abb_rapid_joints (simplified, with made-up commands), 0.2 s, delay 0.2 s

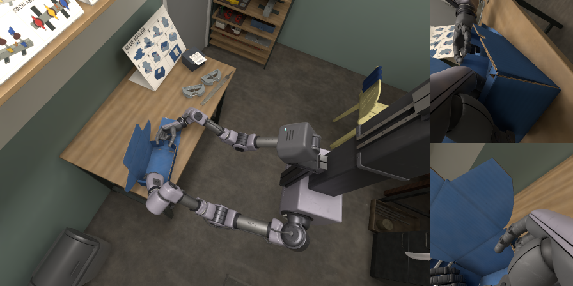R joints 48 0 75 63 -70 40, 708 -50 905, -9 99 -14, 99 8 -8, 30, tips 18 15 125, 23 77 126, 5 43 75, -11 40 66, -27 38 59. L joints 54 -3 82 32 -100 -77, 694 158 865, 50 5 -87, -9 100 0, 24, tips 15 -31 125, 23 -72 125, 5 -68 125, -12 -63 122, -31 -62 109. Torso joints 218. Base. Camera 429 355 1940, 3 -43 -90, -96 -27 10
T_ROB_R: MoveAbsJ [47.5,0.1,75.4,63.3,-69.6,39.6], v10, fine, tool0;
T_ROB_R: g_MoveTo 30.2;
T_ROB_R: Set_thumb [18.2,14.8,124.8];
T_ROB_R: Set_index [23.2,76.7,126.1];
T_ROB_R: Set_middle [5.0,43.2,74.7];
T_ROB_R: Set_ring [-11.3,40.1,65.9];
T_ROB_R: Set_little [-27.1,37.7,59.3];
T_ROB_L: MoveAbsJ [54.2,-2.7,81.7,32.2,-100.3,-76.7], v10, fine, tool0;
T_ROB_L: g_MoveTo 24.1;
T_ROB_L: Set_thumb [14.8,-30.9,124.9];
T_ROB_L: Set_index [22.7,-71.8,125.2];
T_ROB_L: Set_middle [5.0,-68.2,125.1];
T_ROB_L: Set_ring [-12.2,-63.3,122.3];
T_ROB_L: Set_little [-31.1,-61.5,109.2];
Set_torso [218.4];
Set_base [0.0,0.0,0.0];

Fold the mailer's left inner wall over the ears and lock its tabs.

T_ROB_R: MoveAbsJ [46.9,0.2,75.5,63.4,-69.6,39.6], v30, fine, tool0;
T_ROB_R: g_MoveTo 30.1;
T_ROB_R: Set_thumb [11.1,15.9,123.7];
T_ROB_R: Set_index [23.2,77.7,125.1];
T_ROB_R: Set_middle [5.0,43.4,74.2];
T_ROB_R: Set_ring [-11.4,40.2,65.2];
T_ROB_R: Set_little [-27.1,37.7,59.1];
T_ROB_L: MoveAbsJ [54.0,-2.9,82.2,31.8,-100.3,-76.3], v10, fine, tool0;
T_ROB_L: g_MoveTo 0.0;
T_ROB_L: Set_thumb [16.0,-43.8,120.3];
T_ROB_L: Set_index [21.7,-64.4,124.2];
T_ROB_L: Set_middle [5.0,-63.3,123.9];
T_ROB_L: Set_ring [-12.3,-63.3,121.4];
T_ROB_L: Set_little [-32.4,-65.9,109.2];
Set_base [0.0,0.2,0.0];
